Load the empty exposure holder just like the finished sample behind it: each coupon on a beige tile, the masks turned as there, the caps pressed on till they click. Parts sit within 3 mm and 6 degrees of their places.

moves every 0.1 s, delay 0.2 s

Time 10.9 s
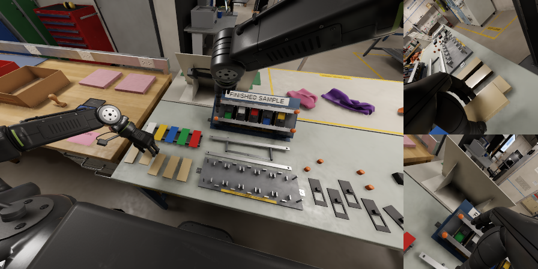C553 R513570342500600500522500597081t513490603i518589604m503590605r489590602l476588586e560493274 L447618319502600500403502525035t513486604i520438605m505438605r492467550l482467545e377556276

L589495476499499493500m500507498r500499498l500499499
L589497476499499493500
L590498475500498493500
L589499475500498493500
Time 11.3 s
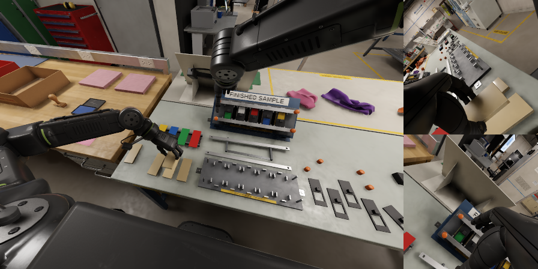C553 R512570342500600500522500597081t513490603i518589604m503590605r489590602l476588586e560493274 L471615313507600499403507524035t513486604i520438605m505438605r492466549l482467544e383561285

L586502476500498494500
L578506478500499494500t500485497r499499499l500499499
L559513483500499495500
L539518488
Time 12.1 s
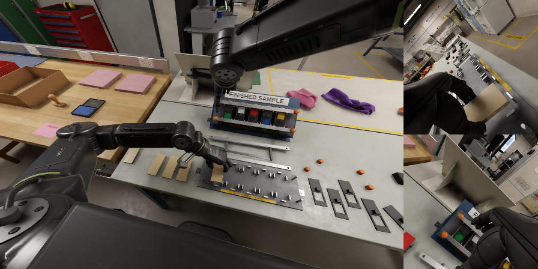C553 R512570342500600500522500597081t513490603i518589604m503590605r489590602l476588586e559493274 L514620302517599498404517521035t512486604i520438605m505438605r491465547l482465543e411579305

hold
hold
L500504499
L500509499
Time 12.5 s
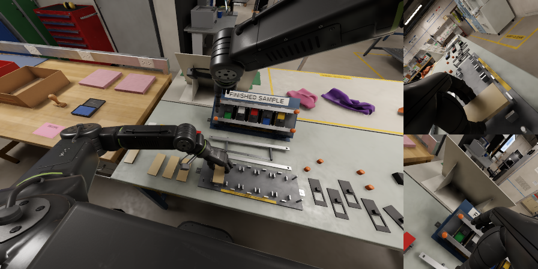C553 R512570342500600500522500597081t513490603i518589604m503590605r489590602l476588586e559493274 L514621302517598499404517521035t512486604i520438605m505438605r491465547l482465543e411580305

L500509499500499500500
L500507498
L499503496
L497501495500500501500
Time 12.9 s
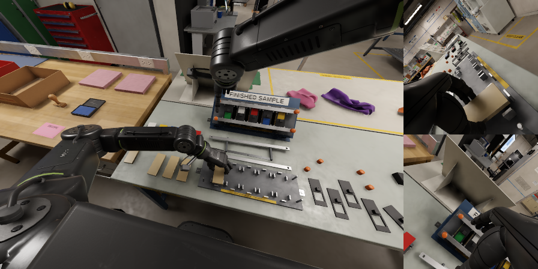C553 R512570342500600500522500597081t513490603i518589604m503590605r489590602l476588586e559493274 L514624302517598499404517521035t512486604i520438605m505438605r491465547l482465543e411581304

L496500496
L496500497501500503500
L498501498501500507500e507494507
L501501498501500512500
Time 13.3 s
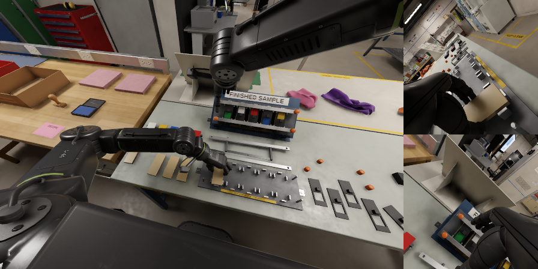C553 R512570342500600500522500597081t513490603i518589604m503590605r489590602l476588586e559493273 L513624301516599499403516520035t512486604i520438605m505438605r491465547l482465543e411581304

L503503499500500514500t503486498i499509498m500509498r500499500
L504504499501500513500
L503507499501500509500
L502510499
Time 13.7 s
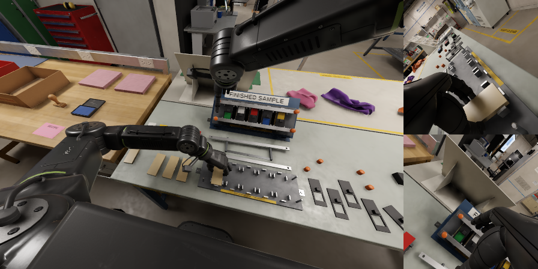C553 R512570342500600500522500597081t513490603i518589604m503590605r489590602l476588586e559493273 L513625301504600499402504520035t512485604i519438605m505438605r491464547l482465543e415579307

L502509499
L501506499500500501500
hold
hold
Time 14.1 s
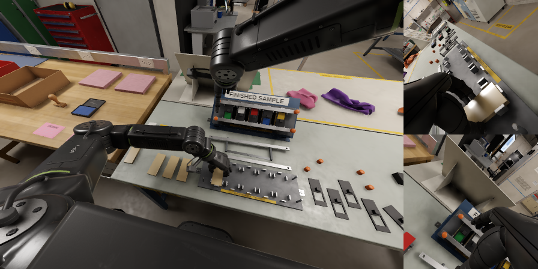C553 R512570342500600500522500597081t513490603i518589604m503590605r489590602l476588586e559493274 L514628301499600500402499521035t513486605i519438605m505438605r491464547l482465543e418580308

hold
Lt501492499i500504499m500504499
L500499499t500499500i500500501m500501500
Lt500501500i500499500m500499500
Lt500501500i500498500m500498500
L501499499t500502500i500498500m500498500
L501497499t500503500i500497500m500497500
L501489499t500505500i500494500m500494500r500501503l500501503
L499481499t500503500
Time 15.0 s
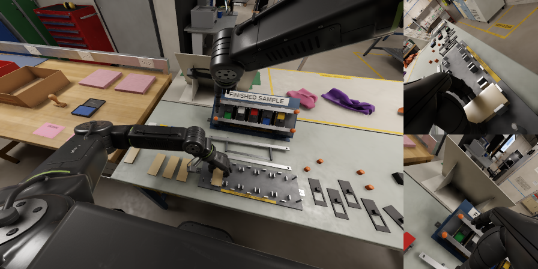C553 R512570342500600500522500597081t513490603i518589604m503590605r489590602l476588586e559493274 L514628301499600500402499521040t512488605i520436605m505436605r491464547l482465543e418580308

L489477501r500501506l501501505
L475477503500501500500r500501504l500500503
L454481508r500500503
L435487511500502500500r500500502l500500501
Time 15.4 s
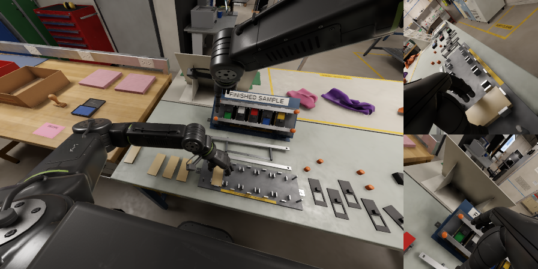C553 R512570342500600500522500597081t513490603i518589604m503590605r489590602l476588586e559493274 L512623302499600500402499521049t512492605i520430605m505430605r491465552l482466547e415577309

L421492515l500500501
L414495516500502500500
L411498516t500499500r500500501l501500501
L411500516500502500500
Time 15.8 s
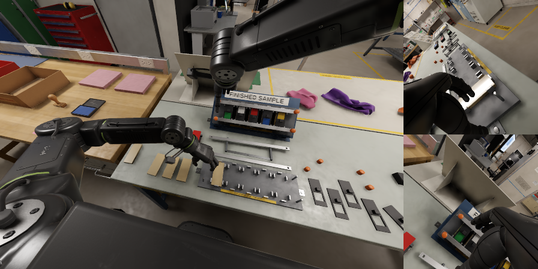C553 R512570342500600500522500597081t513490603i518589604m503590605r489590602l476588586e559493274 L492619306500600500403500522049t512492605i520430605m505430605r491466554l481466548e395569298

L414502516
L421504515r500501501l500501501
L437507512500501501500
L454509508
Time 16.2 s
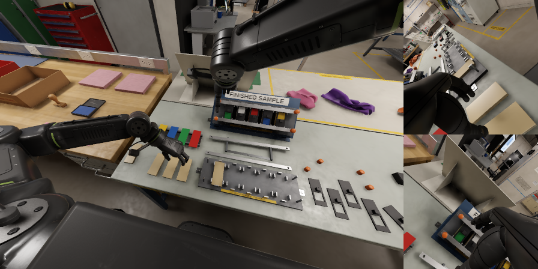C553 R512570342500600500522500597081t513490603i518589604m503590605r489590602l476588586e560493274 L465619311501600500403500524049t512492605i520430605m505430605r491466555l482466549e380559280

L473508504
hold
hold
hold
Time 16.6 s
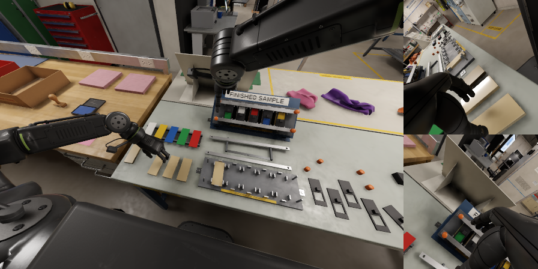C553 R512570342500600500522500597081t513490603i518589604m503590605r489590602l476588586e560493274 L451621314500600500403500525049t512492605i520430605m505430605r491466556l482467550e377556275

L500500499
hold
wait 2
L499506496500502500500
L498513493500503500500
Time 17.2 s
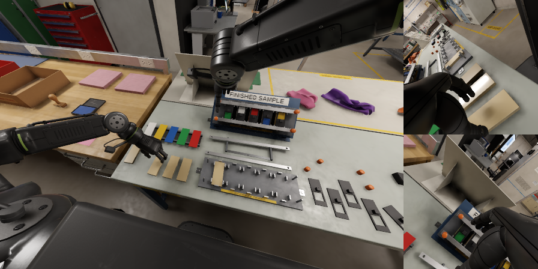C553 R512570342500600500522500597081t513490603i518589604m503590605r489590602l476588586e560493274 L450622314500600500403500525049t512492605i520430605m505430605r491466556l482467550e377556275

L498519493
L499521495
L500518497
L500514498
